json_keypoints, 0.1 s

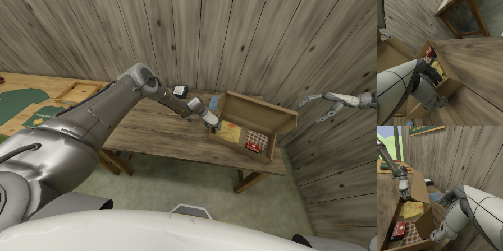R 635 -501 295, -12 46 -88, 80 57 19, 78, tips 11 4 134, 25 98 136, 6 98 135, -12 99 132. L 652 -63 62, 24 -10 -97, 36 93 0, 35, tips 14 -25 134, 25 -75 135, 6 -78 135, -11 -77 131. Base. Head 9 52. Camera 132 8 734, 61 9 -79, 15 -99 0
{"right": {"points": [649.4, -556.0, 400.4, 596.6, -529.2, 285.2, 674.2, -473.2, 303.9], "thumb": [10.9, 4.1, 134.3], "index": [25.2, 97.7, 135.5], "middle": [6.4, 98.0, 135.3], "ring": [-11.7, 98.6, 131.6]}, "left": {"points": [623.5, -51.8, 178.1, 662.1, -37.7, 62.0, 642.1, -89.2, 62.3], "thumb": [14.4, -25.3, 133.8], "index": [24.7, -75.4, 135.3], "middle": [6.2, -78.2, 135.1], "ring": [-11.0, -76.8, 131.3]}, "base": [0.0, 0.0, 0.000], "head": [0.150, 0.900]}

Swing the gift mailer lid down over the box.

{"right": {"points": [649.3, -556.2, 400.3, 596.3, -529.6, 285.1, 674.3, -473.3, 303.9], "thumb": [11.2, 3.8, 134.4], "index": [25.1, 97.4, 135.5], "middle": [6.3, 98.2, 135.3], "ring": [-11.6, 98.9, 131.5]}, "left": {"points": [623.6, -51.8, 178.2, 660.9, -40.8, 62.1, 643.4, -86.0, 62.3], "thumb": [15.0, -31.5, 133.3], "index": [24.7, -71.8, 134.8], "middle": [6.2, -76.8, 135.1], "ring": [-11.0, -75.2, 131.3]}, "base": [0.1, 0.1, 0.000]}
